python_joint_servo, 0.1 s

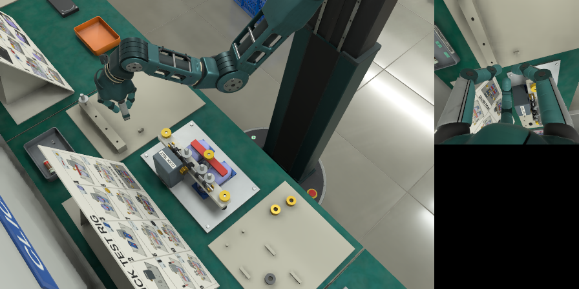R joints 27 26 98 -12 -86 -165, 496 -242 139, -1 0 -100, -70 72 1, 21, tips 0 -19 152, 17 10 152, -17 10 152. Torso joints 717. Base. Camera 732 405 1051, -35 -37 -86, -76 65 3
arm.servo_j([0.479, 0.448, 1.714, -0.204, -1.505, -2.881])
arm.gripper.move(0.021)
arm.move_thumb(0.000, -0.019, 0.152)
arm.move_index(0.017, 0.010, 0.152)
arm.move_middle(-0.017, 0.010, 0.152)
torso.move(0.717)
base.move(0.000, 0.000, 0.000)

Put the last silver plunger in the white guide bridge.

arm.servo_j([0.555, 0.546, 1.516, -0.189, -1.389, -2.887])
arm.move_index(0.016, 0.009, 0.152)
arm.move_middle(-0.016, 0.010, 0.152)
